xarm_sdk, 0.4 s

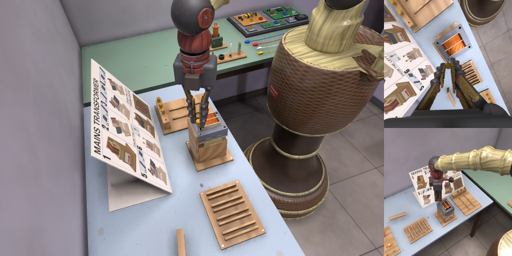R 576 248 217, 0 0 -100, -91 41 0, 13. Base. Camera 669 705 680, -11 -67 -73, -97 22 -6
arm.set_servo_cartesian([576.2, 247.6, 217.1, -180.0, 0.0, -114.0])
arm.set_gripper_position(81)
base.move(0.0, 0.0, 0.0)

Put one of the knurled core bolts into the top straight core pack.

arm.set_servo_cartesian([575.6, 247.3, 212.6, -179.9, 0.1, -114.0])
arm.set_gripper_position(49)
base.move(0.1, -0.1, 0.0)
